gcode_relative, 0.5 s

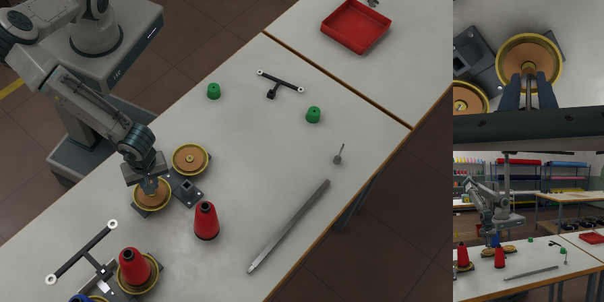R 454 -334 81, 0 1 -100, -65 -76 -1, 21. Base. Camera 911 -770 1264, -23 46 -86, 89 46 0

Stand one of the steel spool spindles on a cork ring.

G91 G1 X0.2 Y0.1 Z-11.9 A0.0 B0.0 C0.0 S0.0
